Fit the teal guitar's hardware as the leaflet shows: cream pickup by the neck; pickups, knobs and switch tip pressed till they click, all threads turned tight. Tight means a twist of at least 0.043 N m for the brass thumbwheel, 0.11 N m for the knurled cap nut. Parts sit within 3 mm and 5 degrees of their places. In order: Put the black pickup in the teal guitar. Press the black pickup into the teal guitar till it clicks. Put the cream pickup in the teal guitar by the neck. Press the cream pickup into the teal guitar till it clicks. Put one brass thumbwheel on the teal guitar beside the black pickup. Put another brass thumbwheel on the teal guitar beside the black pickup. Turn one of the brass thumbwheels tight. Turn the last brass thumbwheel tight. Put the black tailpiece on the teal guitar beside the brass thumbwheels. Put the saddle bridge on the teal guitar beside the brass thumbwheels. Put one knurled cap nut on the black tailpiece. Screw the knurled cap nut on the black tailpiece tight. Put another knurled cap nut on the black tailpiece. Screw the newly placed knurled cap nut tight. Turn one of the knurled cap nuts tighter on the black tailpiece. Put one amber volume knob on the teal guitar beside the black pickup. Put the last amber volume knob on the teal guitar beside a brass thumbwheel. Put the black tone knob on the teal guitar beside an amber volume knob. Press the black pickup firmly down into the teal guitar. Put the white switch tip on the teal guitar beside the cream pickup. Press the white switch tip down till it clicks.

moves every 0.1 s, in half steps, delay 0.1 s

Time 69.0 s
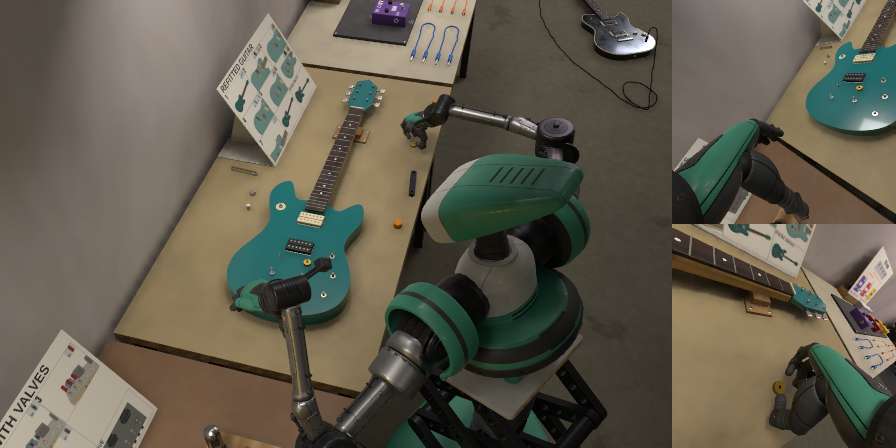C547 R551848653500600500446500584018t517524607i517570608m506544574r490540566l479539559e634790585 L458786448501600500570499429096t515512623i521394624m504394625r487393622l472396602e489806385

R502518500
hold
R502506498
hold
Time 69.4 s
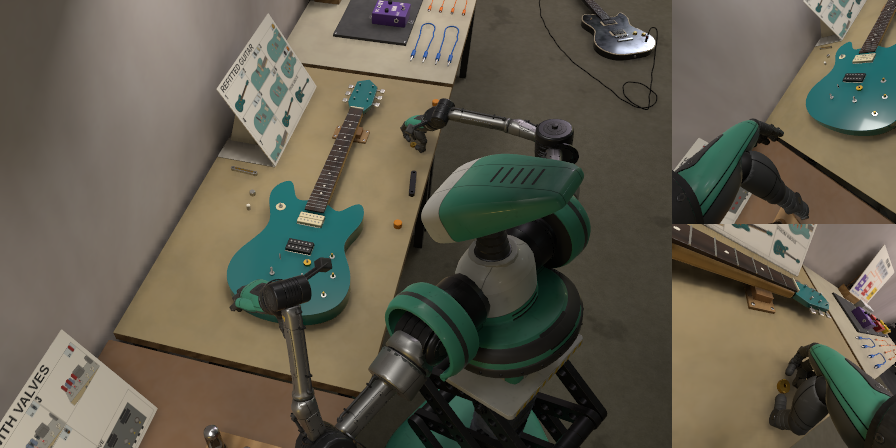C547 R551850653499600501446499584018t517524606i517570607m506544574r490540566l479539559e634790585 L458786447501600500570500429096t515512623i521394624m504394625r487393622l472396602e489806385

hold
R502502498
R502498498
Ri500499501
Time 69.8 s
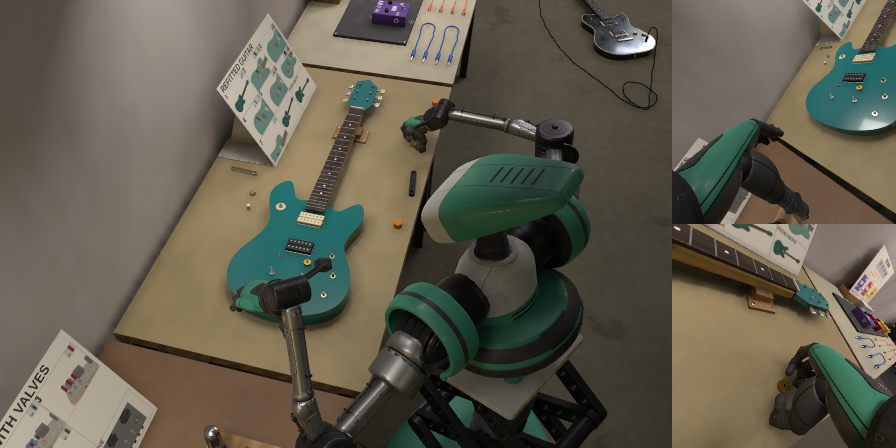C547 R551850653499600500446499584018t517524606i517570607m506544574r490540566l479539559e634790585 L458786448501600500570499429096t515512623i521394624m504394625r487393622l472396602e489806385

R502502498t500503500i500497500
Rt500505500i500495500
Ri500495500
Ri500495500
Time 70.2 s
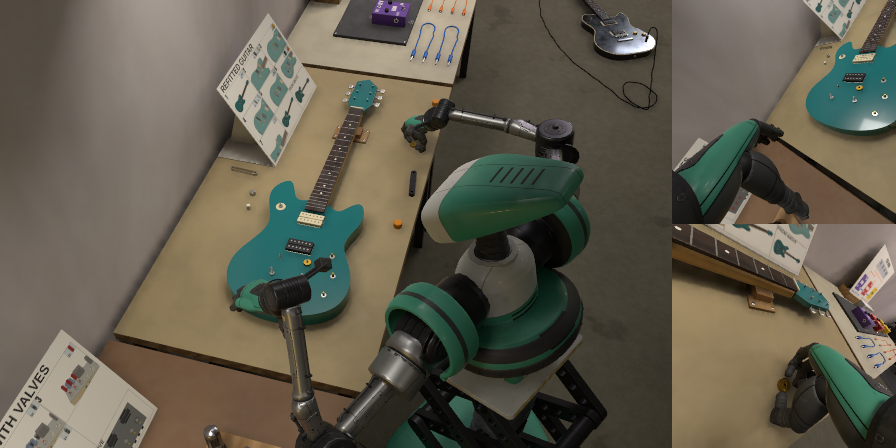C547 R551850653500600500446499584012t517528606i517566607m506544574r490540566l479539559e634790585 L458786448501600500570500429096t515512623i521394624m504394625r487393622l472396602e489806385

Ri500495500
Rt500501500i500495501
Rt500503500i500496501
Rt500499500i500499500
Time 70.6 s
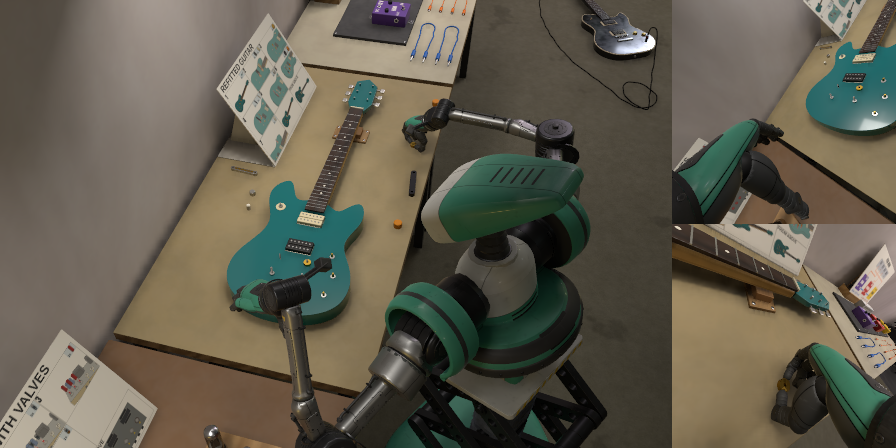C547 R551850653500600500446500584008t517530607i518561608m506544574r490540566l479539559e634790585 L458786448501600500570500429096t515512623i521394624m504394625r487393622l472396602e489806385

Rt500502499i500498499m500500499r500500499l500501499
Rt501502498i501498498m500500497r500500497l501500498
Rt501504499i501497499l501500497
Ri500496499m500500497r500500497l501500497
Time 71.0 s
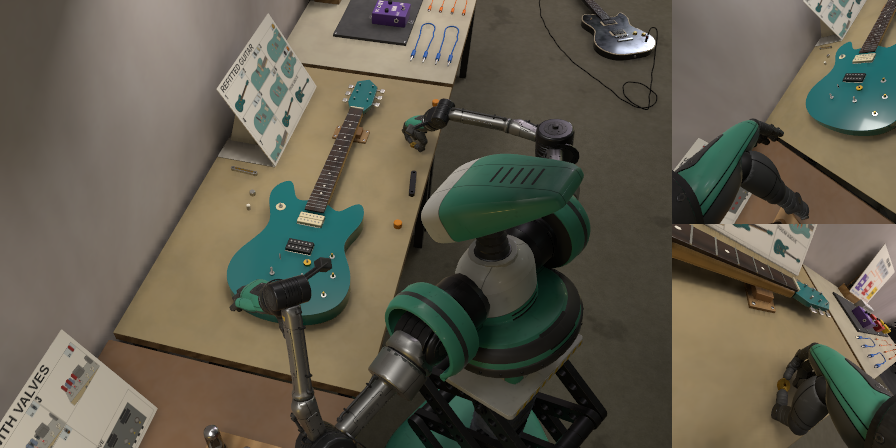C547 R551850653500600500446500584007t518531606i518561607m507544572r490540564l479539558e634790585 L458786448501600500570499429096t515512623i521394624m504394625r487393622l472396602e489806385

Ri500496499m500500497r500500497
Rt500503499m500500497r500500497l500501498
Rm500500497r500501498
hold
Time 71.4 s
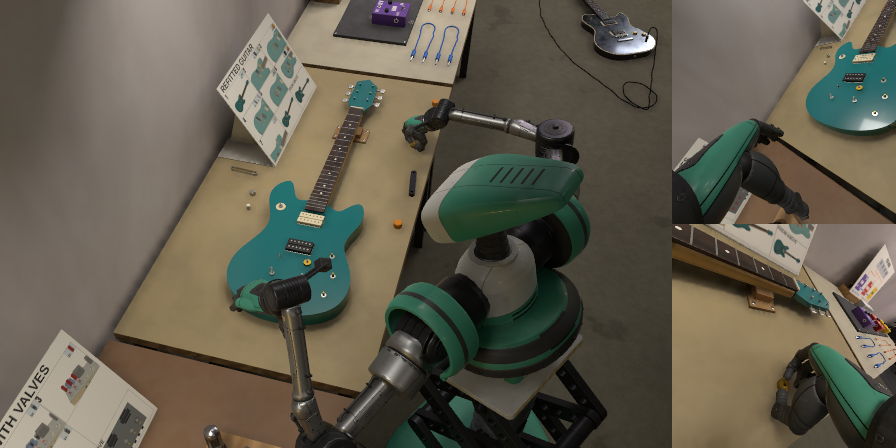C547 R551850652500600500446500584006t518531606i518561607m507544568r490540560l479540554e634790585 L458786448501600500570500429096t515512623i521394624m504394625r487393622l472396602e489806385

R500490500m500500497r500501499l500501499
R500470500
R500440502
R500412500r500501499l500500499
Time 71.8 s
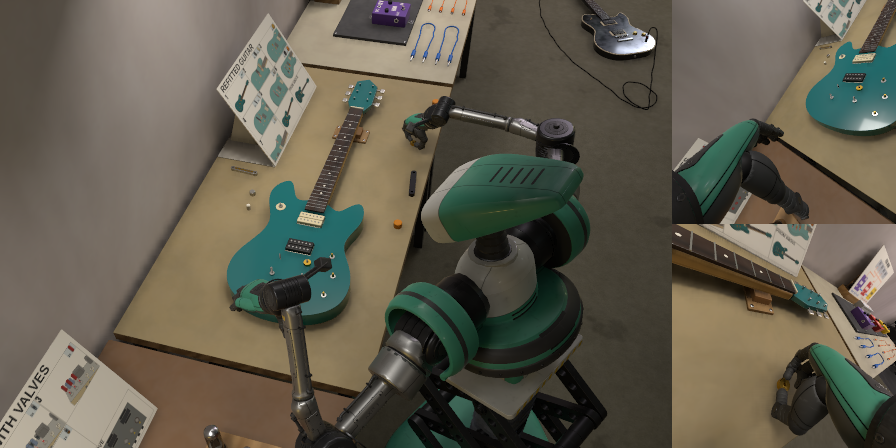C547 R551845653500600500446500584006t518532606i518561608m507544565r490541559l479541553e635789585 L458786448501600500570499429096t515512623i521394624m504394625r487393622l472396602e489806385

R498392498
R495382493e494464501
R484390476498496500500e494464499
R468408449498492500500
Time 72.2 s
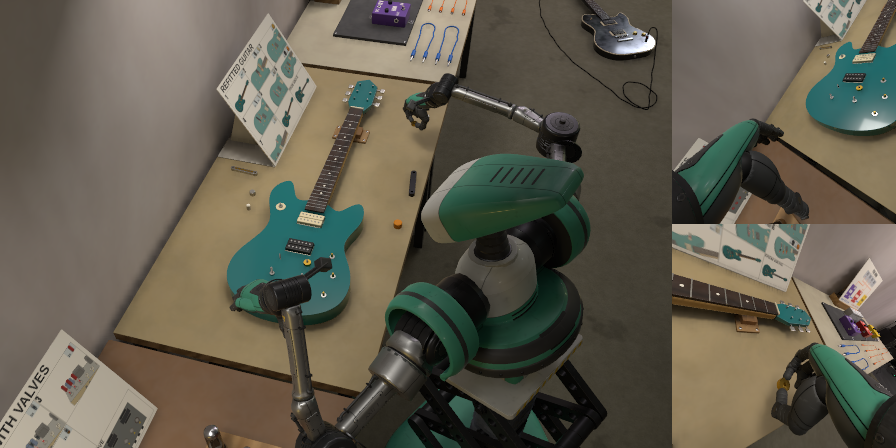C547 R551825652500600500445499584006t518532606i518561608m507544565r490542558l478541553e635785585 L458786448501600500570499429096t515512623i521394624m504394625r487393622l472396602e489806385

R455438422500488500500
R446468407500484500500
R441490398500482500500
R439500396498482500500e486492503
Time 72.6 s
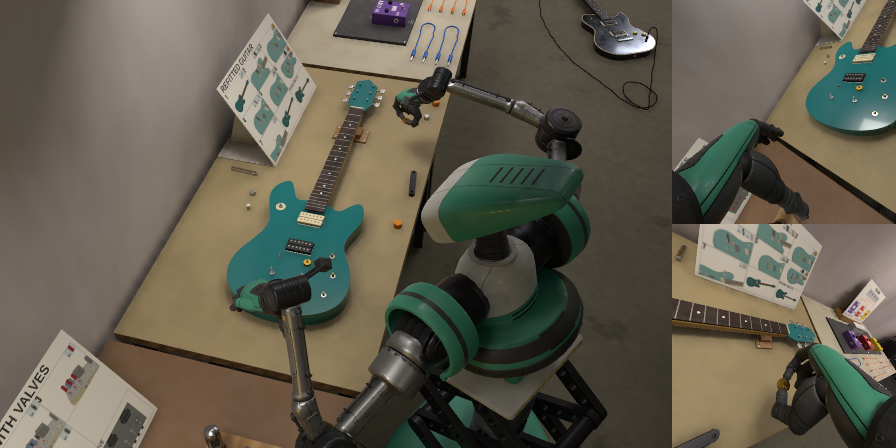C547 R540815633500600501437499577006t518532606i518561608m507544565r490542558l478541553e634781585 L458786448501600500570499429096t515512623i521394624m504394625r487393622l472396602e489806385

R439500398498484500500e478490504
R441498400500484500500e476490504
R448498411500484500500e474490504
R458500428500488500500e474494504
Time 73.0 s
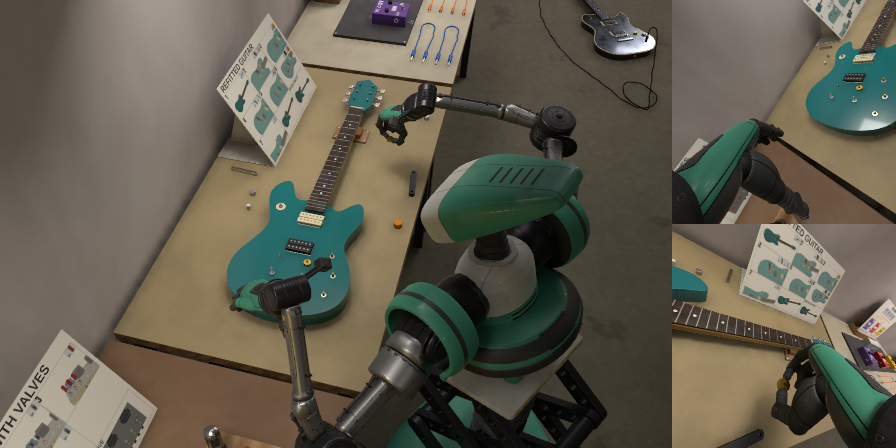C547 R528815614500600501428499570006t518532606i518561608m507544565r490542558l478541553e630779586 L458786448501600500570500429096t515512623i521394624m504394625r487393622l472396602e489806385

R471500447498492500500e482496502
R479500462498494500500
R486498477t499502499i501495498
R493500489500498500500
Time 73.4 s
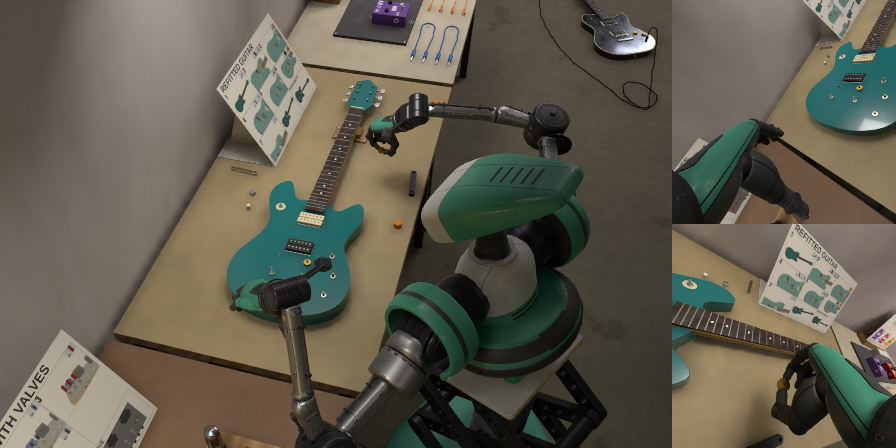C547 R524815606500600500425500567006t518532606i518561608m507544565r490542558l478541553e627778586 L458786448501600500570499429096t515512623i521394624m504394625r487393622l472396602e489806385

hold
R502500500
hold
hold
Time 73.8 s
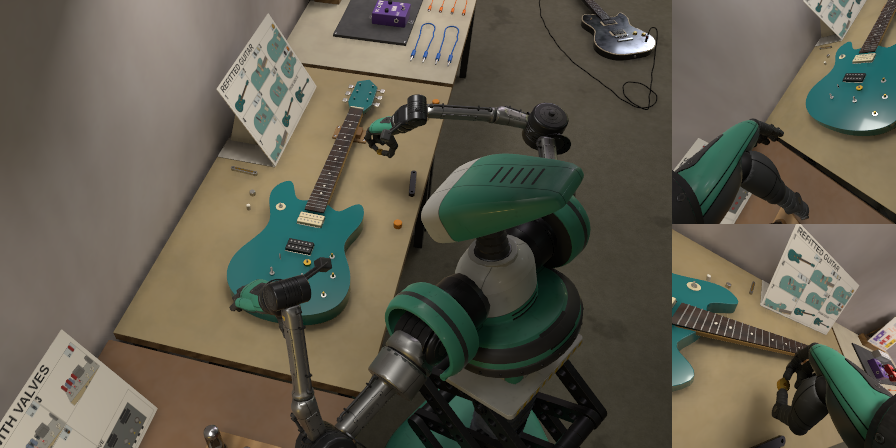C547 R523815605500600500425500566006t518532606i518561608m507544565r490542558l478541553e626778586 L458786448501600500570499429096t515512623i521394624m504394625r487393622l472396602e489806385

B503498508
B507495522
B512491540
B517488554
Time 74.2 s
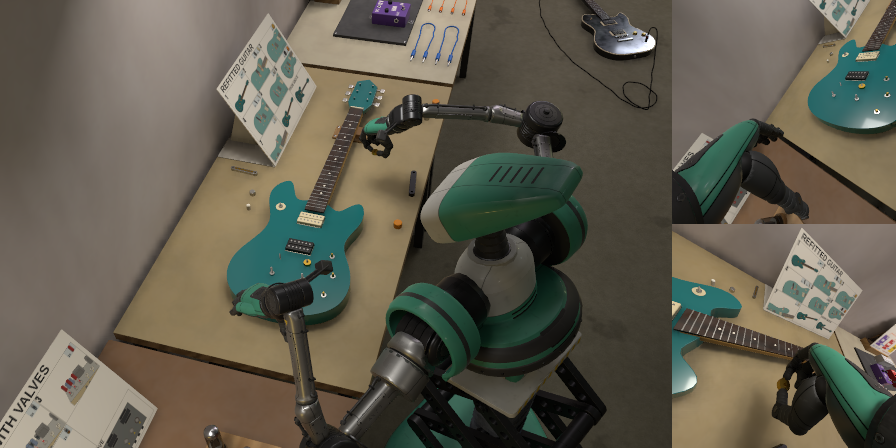C547 R518814604500600500423500563006t518532606i518561608m507544565r490542558l478541553e623778588 L459786444501600500573500432096t515512623i521394624m504394625r487393622l472396602e491806384

B521485565
B523483572
B524483576
B524483575
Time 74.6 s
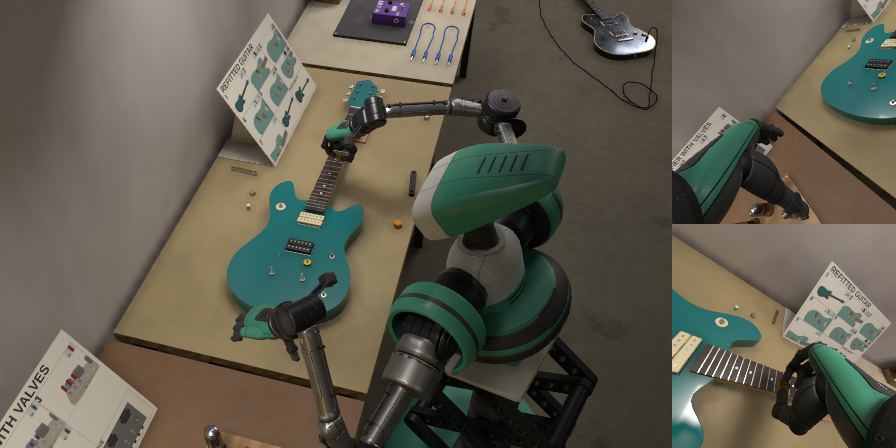C547 R487815597500600500411500546006t518532606i518561608m507544565r490542558l478541553e591778604 L462786429501600500586499449096t515512623i521394624m504394625r487393622l472396602e508806375

B522485568
B518487558
B514490544
B509493528
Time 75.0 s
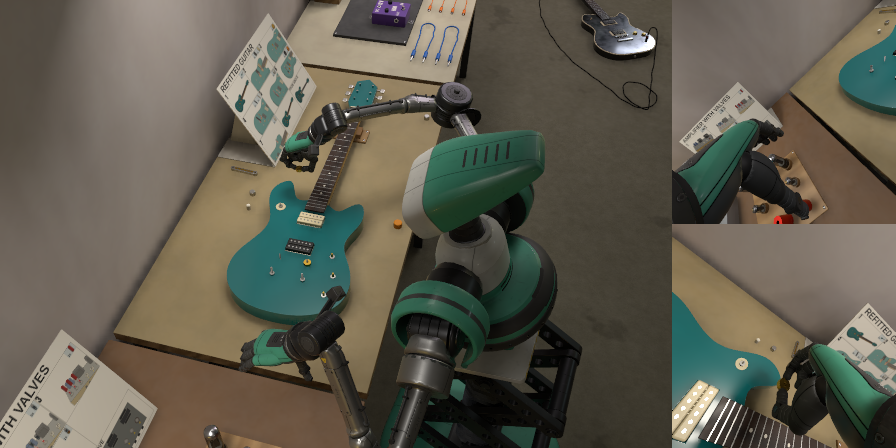C547 R465815588500600500405500532006t518532606i518561608m507544565r490542558l478541553e570778610 L467786418501600500593499462096t515512623i521394624m504394625r487393622l472396602e519806372

B504497512
hold
hold
R500498478500496500500
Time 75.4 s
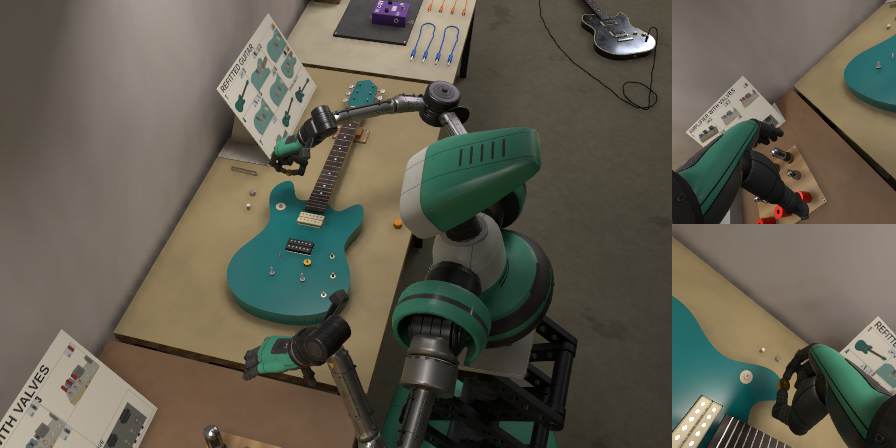C547 R461815585500600500404500528006t518532606i518561608m507544565r490542558l478541553e562778612 L469786415501600500594500466096t515512623i521394624m504394625r487393622l472396602e523806371

R496500455500494500500
R493500425500490500500
R491500403500486500500
R490500387500484500500e452488478
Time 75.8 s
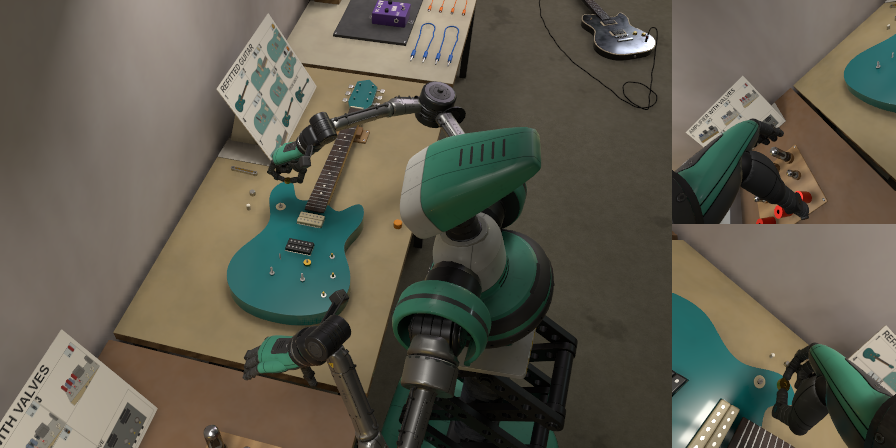C547 R460815572500600500402500522006t518532606i518561608m507544565r490542558l478541553e557778610 L468786415501600500594499465096t515512623i521394624m504394625r487393622l472396602e523806371

R491498381500482500500e444486471
R491498381500482500500e443484467
R491502381500482500500e441488463
R490508383498482502500e441492459
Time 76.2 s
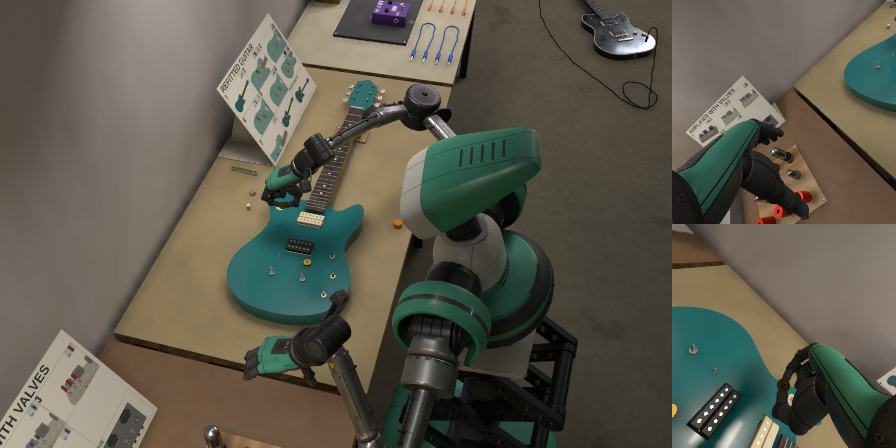C547 R458815549500600501401500510006t518532606i518561608m507544565r490542558l478541553e545775603 L468786415501600500594499465096t515512623i521394624m504394625r487393622l472396602e523806371

R492516387498484502500
R496540415500488500500
R497558447500492500500
R498556478
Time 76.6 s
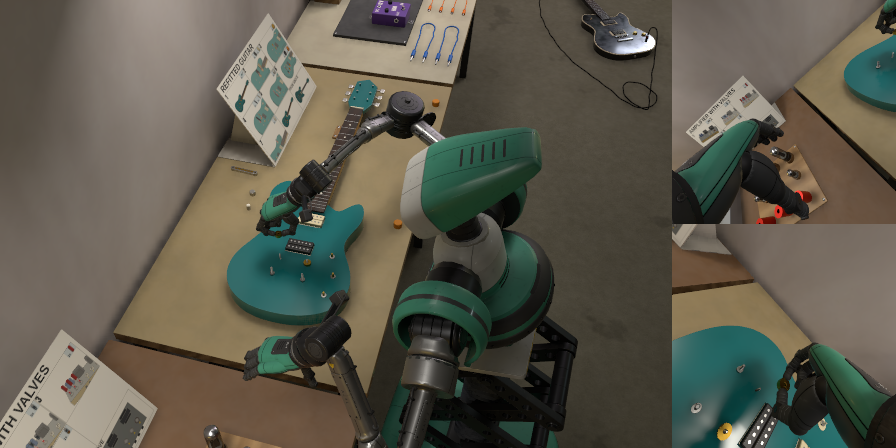C547 R456822531500600501400500501006t518532606i518561608m507544565r490542558l478541553e536777596 L468786415501600500594499465096t515512623i521394624m504394625r487393622l472396602e523806371

R501540494
R500520500
R500510500
R500502500
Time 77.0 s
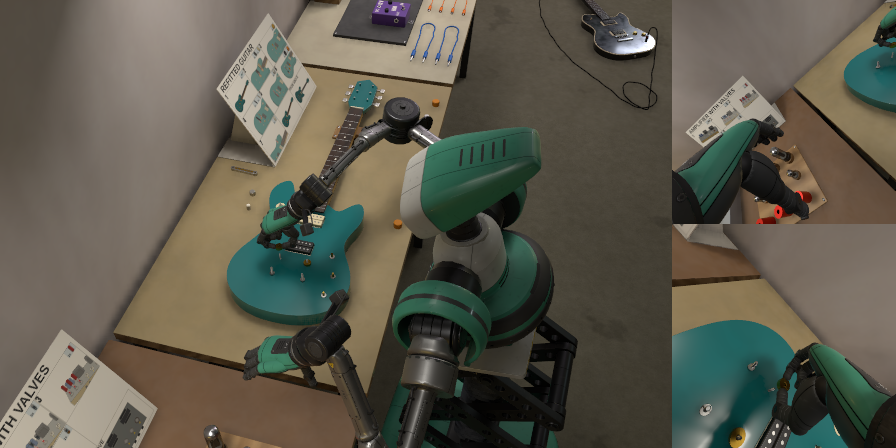C547 R456828530500600500400500501006t518532606i518561608m507544565r490542558l478541553e535779596 L468786415501600500594500465096t515512623i521394624m504394625r487393622l472396602e523806371

hold
hold
R500504500
R500512500
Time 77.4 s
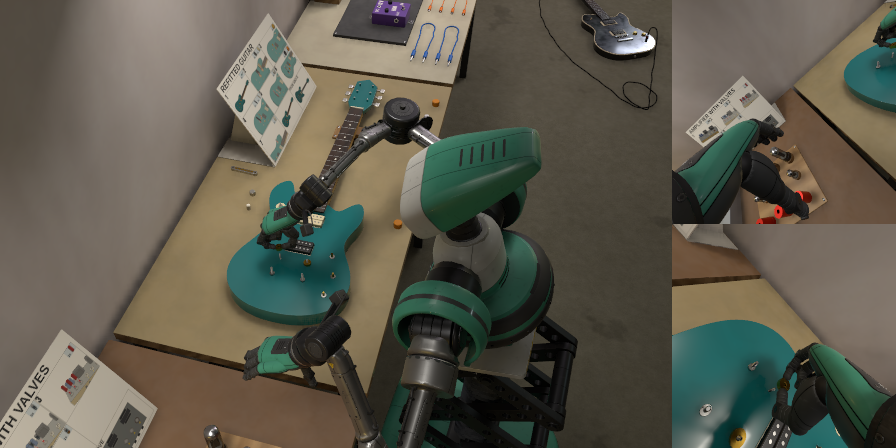C547 R456828530500600500400500501006t518532606i518561608m507544565r490542558l478541553e535780596 L468786415501600500594499465096t515512623i521394624m504394625r487393622l472396602e523806371

R500518502
R502520502e502502502
R502518500
R500512500
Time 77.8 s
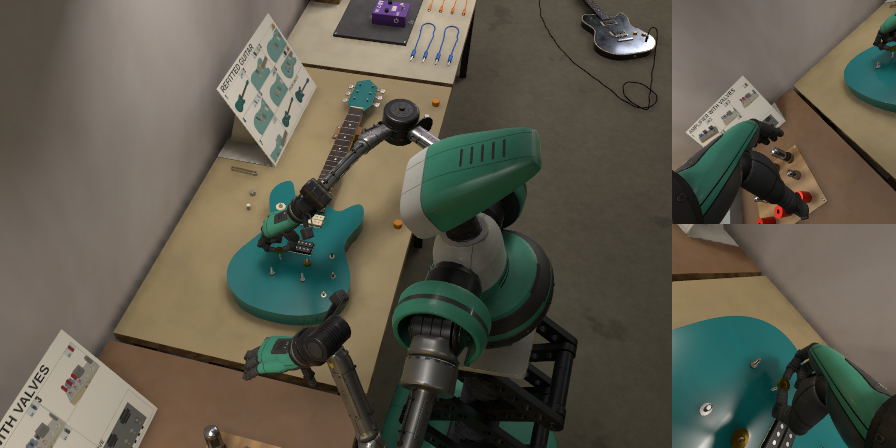C547 R456832530500600500400500501006t518532606i518561608m507544565r490542558l478541553e535780596 L468786415501600500594499465096t515512623i521394624m504394625r487393622l472396602e523806371

R500506500
hold
hold
R500500500
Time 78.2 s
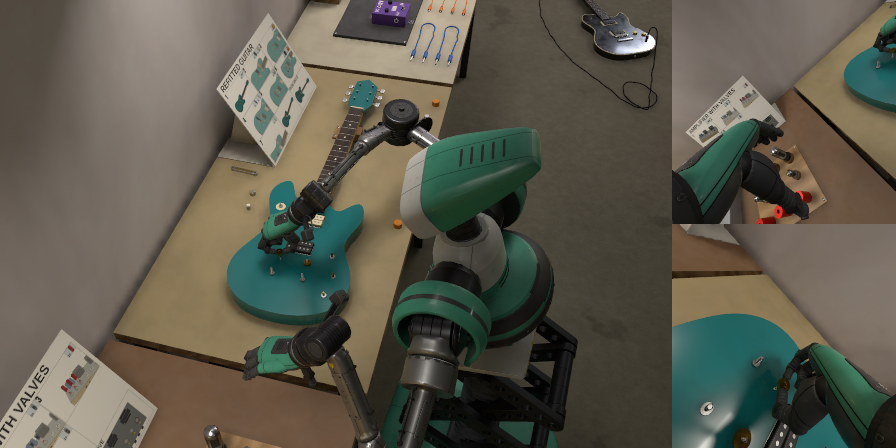C547 R456833530500600500400500501006t518532606i518561608m507544565r490542558l478541553e535781596 L468786415501600500594499465096t515512623i521394624m504394625r487393622l472396602e523806371

hold
hold
hold
hold
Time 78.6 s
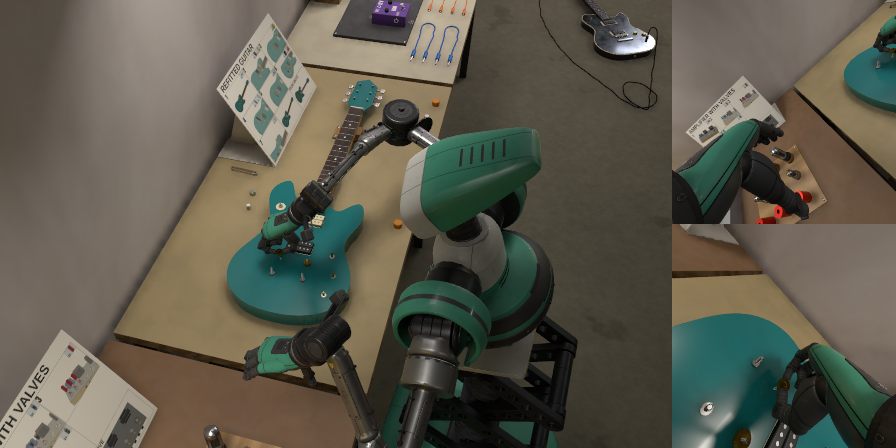C547 R456833530500600500400500501006t518532606i518561608m507544565r490542558l478541553e535781596 L468786415501600500594499465096t515512623i521394624m504394625r487393622l472396602e523806371

hold
R500500498
hold
hold
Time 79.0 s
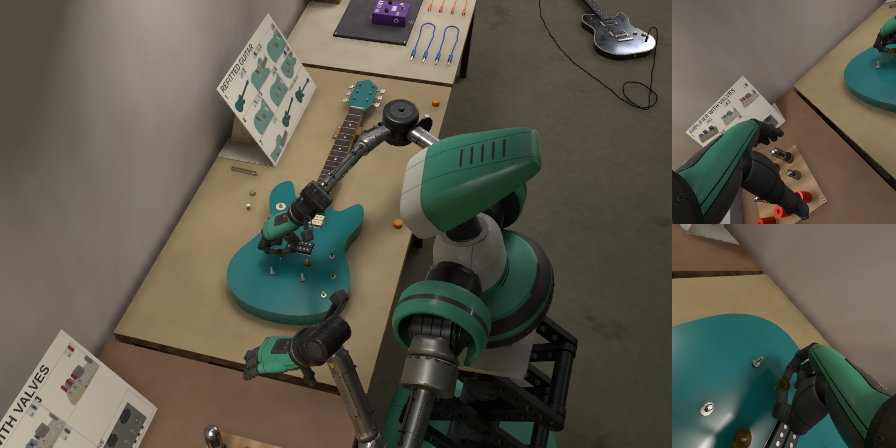C547 R456833530500600500400500501006t518532606i518561608m507544565r490542558l478541553e535781596 L468786415501600500594499465096t515512623i521394624m504394625r487393622l472396602e523806371

hold
hold
R500500502
R500502502
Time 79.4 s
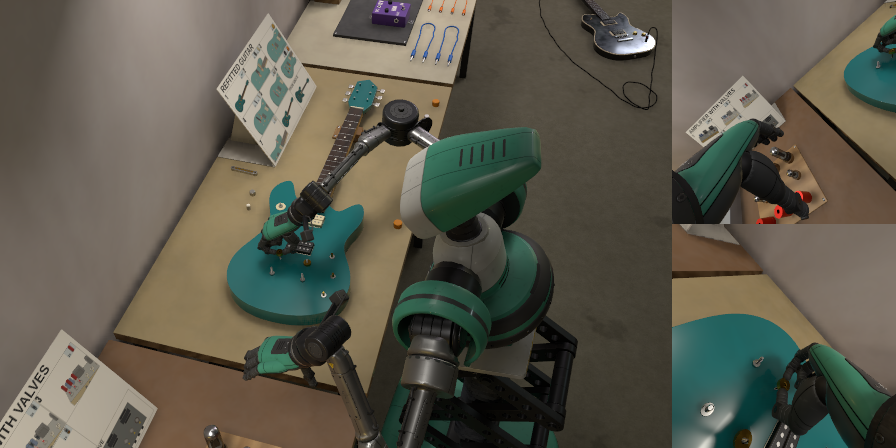C547 R456833530500600500400500501006t518532606i518561608m507544565r490542558l478541553e535781596 L468786415501600500594499465096t515512623i521394624m504394625r487393622l472396602e523806371

R500504500
R502506500
hold
R500504500
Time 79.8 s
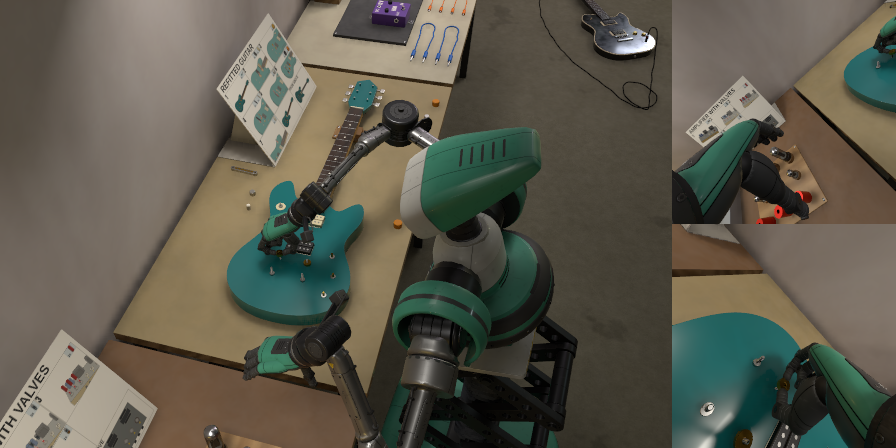C547 R456834530500600500400500501006t518532606i518561608m507544565r490542558l478541553e535782596 L468786415501600500594499465096t515512623i521394624m504394625r487393622l472396602e523806371

hold
hold
hold
hold
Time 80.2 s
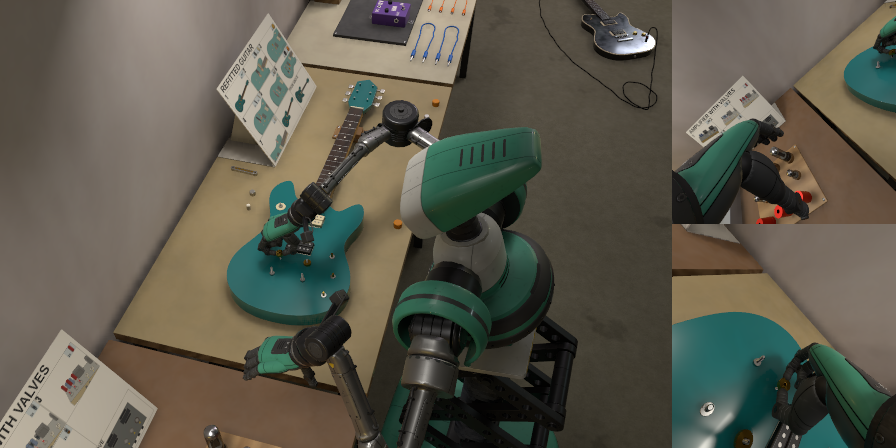C547 R456834530500600500400500501006t517532606i518561608m507544565r490542558l478541553e535782596 L468786415501600500594500465096t515512623i521394624m504394625r487393622l472396602e523806371

hold
hold
R502502500
R502508500
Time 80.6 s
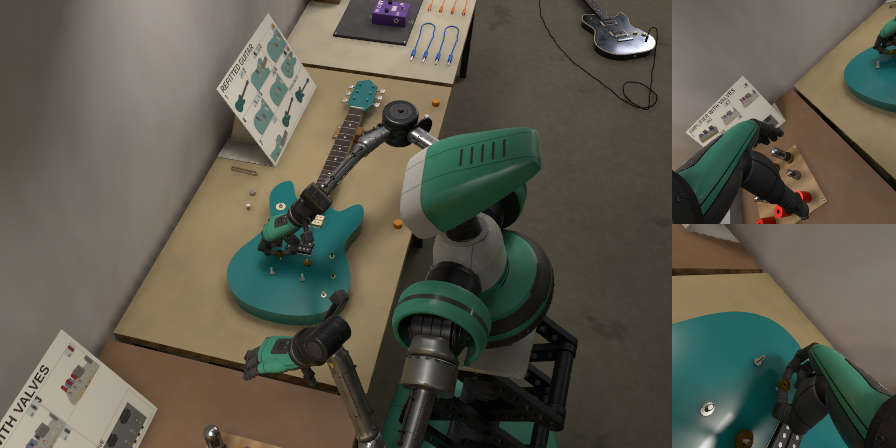C547 R456835530500600500400500501006t517532606i518561608m507544565r490542558l478541553e535782596 L468786415501600500594499465096t515512623i521394624m504394625r487393622l472396602e523806371

R500510500
R500510500
R500510500
R500510500
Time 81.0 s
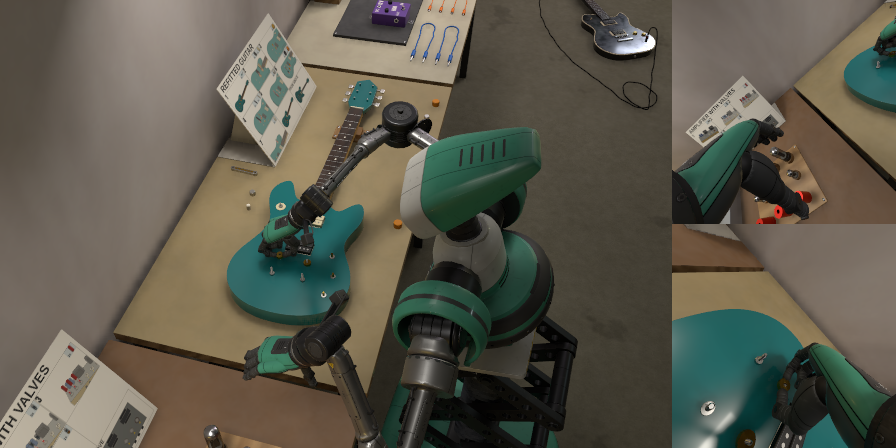C547 R456837530500600500400500501006t517532606i518561608m507544565r490542558l478541553e535783596 L468786415501600500594499465096t515512623i521394624m504394625r487393622l472396602e523806371

R500510500
R500510500
hold
hold
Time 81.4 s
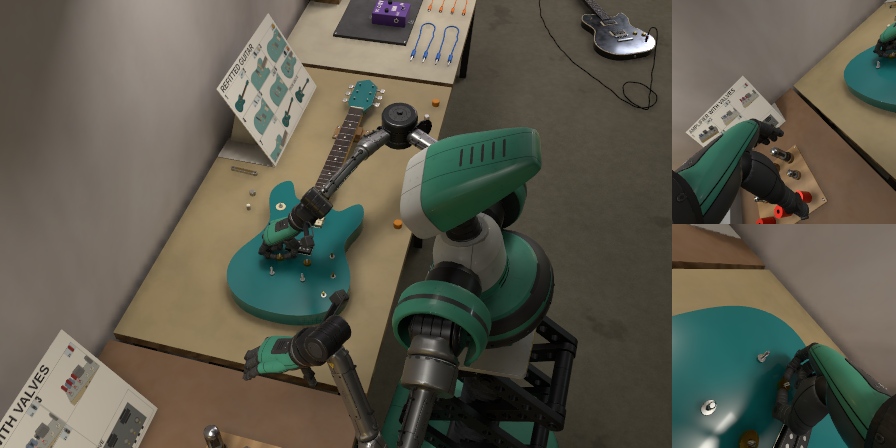C547 R456839530500600500400500501006t517532607i518560608m507544565r490542558l478541553e535784596 L468786415501600500594500465096t515512623i521394624m504394625r487393622l472396602e523806371

hold
Rt500501500i501497499
R502496500t500501500i500499500
R502476498t500499500i500501500
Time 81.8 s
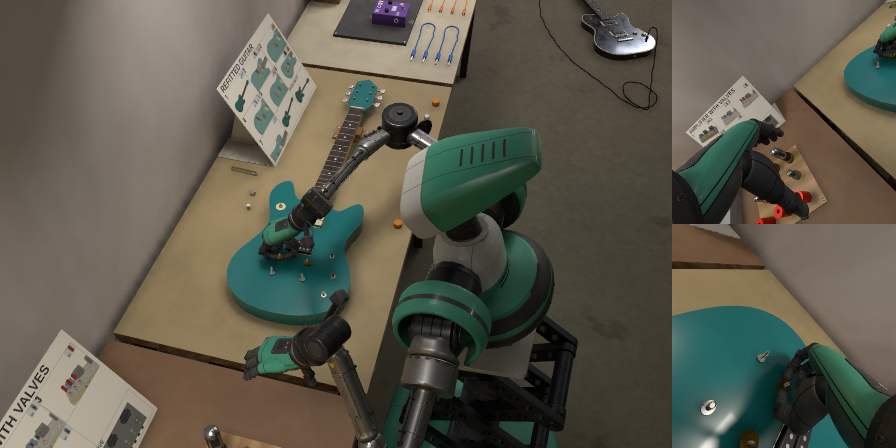C547 R456839530500600500400500501006t517531607i518561608m507544565r490542558l478541553e535784596 L468786415501600500594499465096t515512623i521394624m504394625r487393622l472396602e523806371

R500454498500496500500t500498500i500502500
R500434498500476500500t500497499i500502499e511472507
R500434502500454500500t500493501i499507500m500500504r500499503l500500502e519478514
R500452502500434498500t500495501m500500506r500498503e522492518
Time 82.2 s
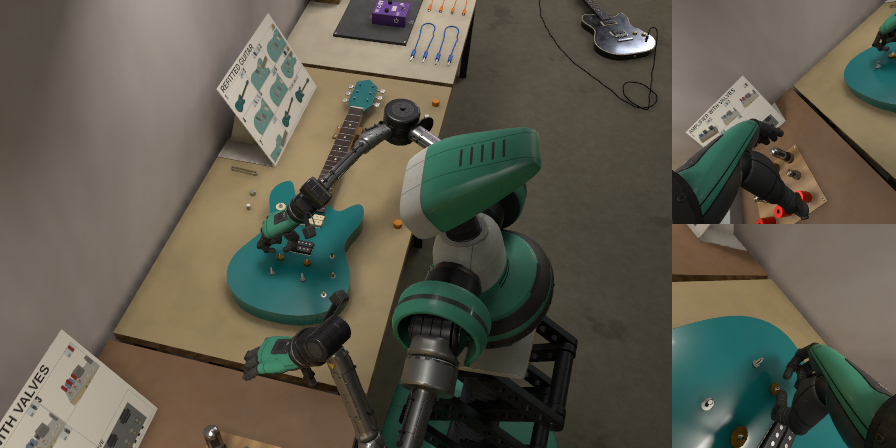C547 R456828530500600500401500486012t517527607i518564608m507544566r490541559l478541553e537780598 L468786415501600500594500465096t515512623i521394624m504394625r487393622l472396602e523806371

R500480500500422498500t500497500m500500506r500498504l501499505e515512513
R500496500500418498500m500500505r500499503
R500500498498420498500l500499504
R500500498498432500500r500500502
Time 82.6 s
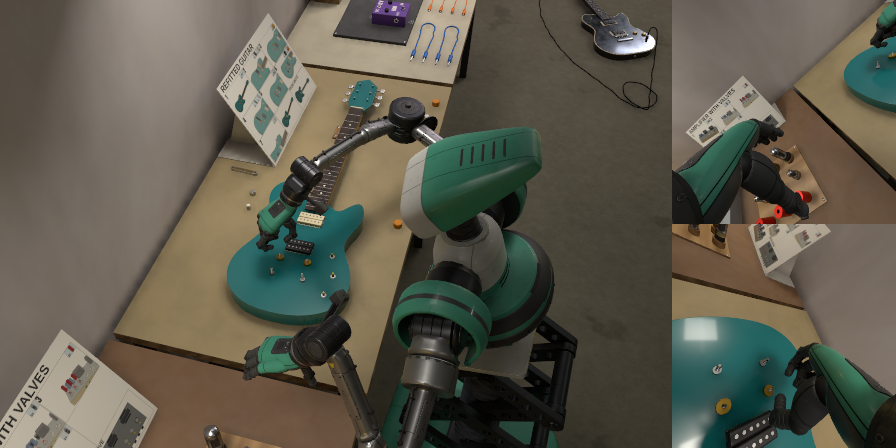C547 R456825530500600501423501437017t517524607i517569608m507544573r490540564l479539558e538783599 L468786415501600500594499465096t515512623i521394624m504394625r487393622l472396602e523806371

R500502498498448500500m500500501
R502502500500464500500r500500502
R502500500500474500500r500501501
R500498500500484500500
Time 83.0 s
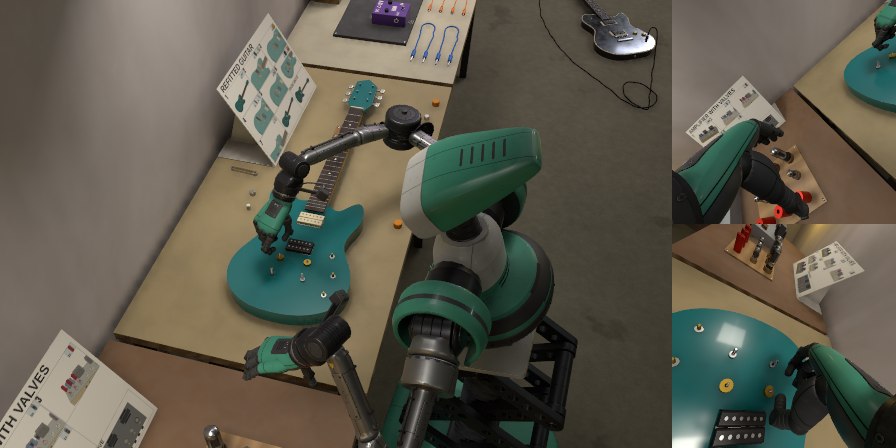C547 R456825530499600500444500417017t517525607i517569608m507544574r490540566l478539559e536787598 L468786415501600500594499465096t515512623i521394624m504394625r487393622l472396602e523806371

R500500500
hold
hold
hold
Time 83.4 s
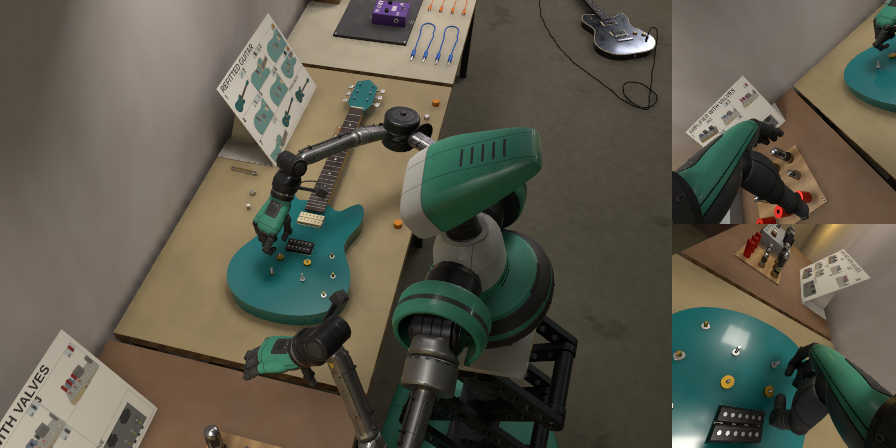C547 R456825530500600500447500415017t517525607i517569608m507544574r490540566l478539559e536787597 L468786415501600500594499465096t515512623i521394624m504394625r487393622l472396602e523806371

Rt500500501i500502502m500500501
Rt500495508i499509510m499501511
Rt502482516i501523516m498509532
Rt499470515i503530513m499538546
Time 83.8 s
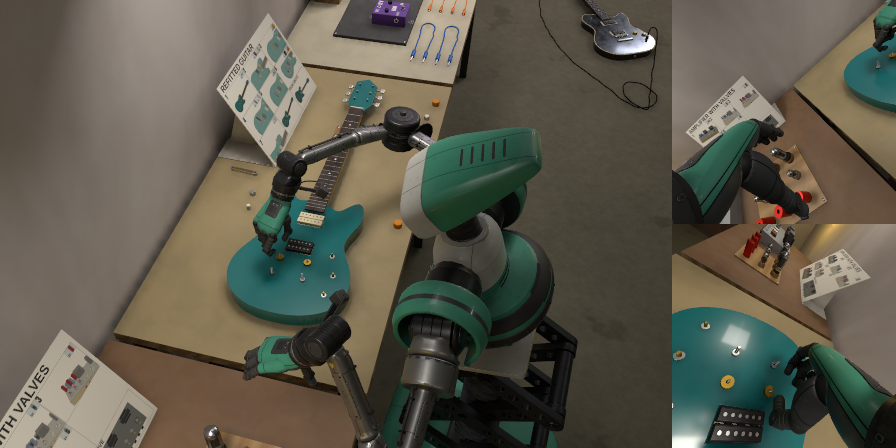C547 R456825530500600500446500416030t518518616i516581620m506544589r490540566l478539559e536787597 L468786415501600500594499465096t515512623i521394624m504394625r487393622l472396602e523806371

Rt498471507i506524505m501559536
Ri506511499m502543517
Rt498493499i504504499m501524501
Rt499497499m500511499
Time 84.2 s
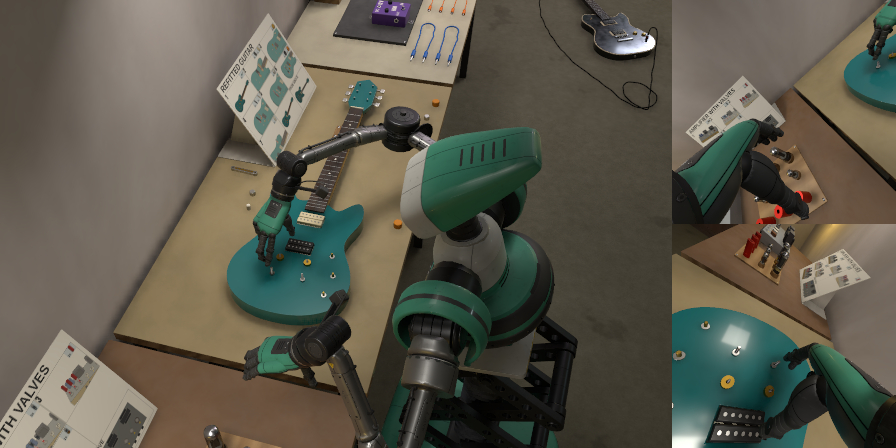C547 R456825530500600500446500416096t516489623i523603625m506599626r490540566l478539559e536787597 L468786415501600500594499465096t515512623i521394624m504394625r487393622l472396602e523806371

hold
R500500500500498500500t500507501i500497500m500495500
R500500500500484500500t500512501i500490501m500487500
R502500498500466500500t500516501i500488500m500487500
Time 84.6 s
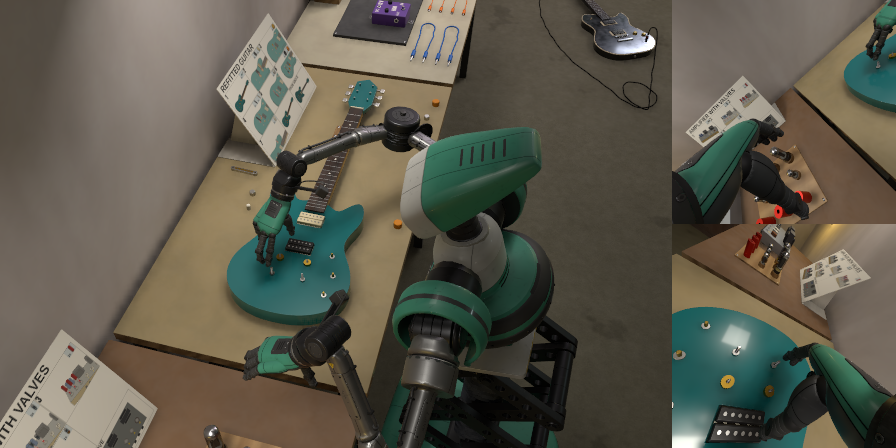C547 R456825530500600500447500415095t515492624i524602625m506601625r490540566l478539559e536787597 L468786415501600500594499465096t515512623i521394624m504394625r487393622l472396602e523806371

R500500500500444498500t500513500i500488500m500488500e472508473
R500500498500428498500t500513500i500488500m500488500
R500498498500416498500t500514500i500487500m500488500
R502500496500412498500t500513500i500488500m500488500
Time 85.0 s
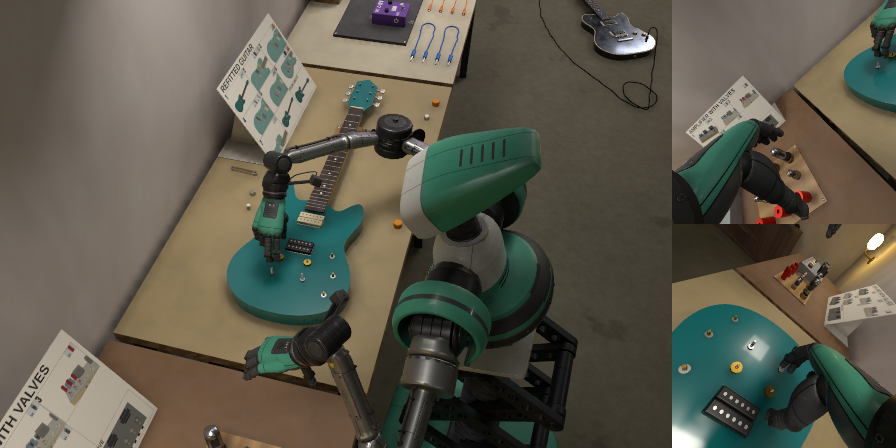C547 R456825530500600500486500401060t515510624i524586625m506584625r490540566l478539559e530789592 L468786415501600500594499465096t515512623i521394624m504394625r487393622l472396602e523806371

R502504498500418498500t500511500i500488500m500488500
R502510498500432500500t500509500i500488500m500489500e459492438
R500516500502456500500t500501500i500499500m500499500l501500500
R500522500502476500500i500499500m500499500
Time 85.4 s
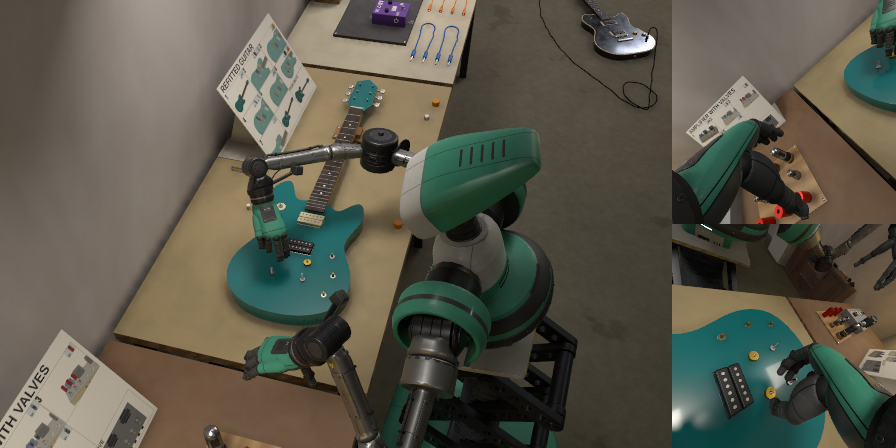C547 R456826529500600499537499407032t515524624i524570625m506570625r490540566l478539559e521790580 L468786415501600500594500465096t515512623i521394624m504394625r487393622l472396602e523806371

R502518500t500502500i500497500m500498500
R502510502i500496500
Rt500501500i500499500m500499500
R500500500t500502500i500499500m500499500
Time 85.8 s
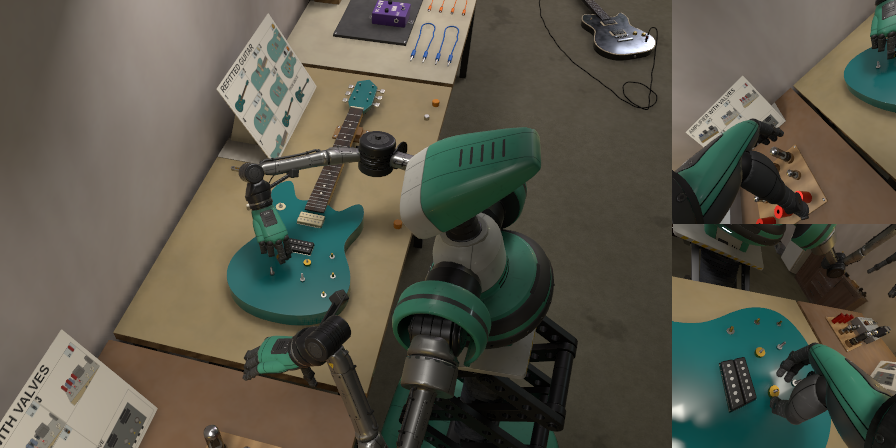C547 R456829529500600500543500410029t515525624i524568625m506568625r490540566l479539559e519790577 L468786415501600500594499465096t515512623i521394624m504394625r487393622l472396602e523806371

Rt500506499i500497499m500497499r500500498l500500499
Rt500501500i500499500m500499500r499500500l500499500
Rl500500501
R500502500r500500501l500500501
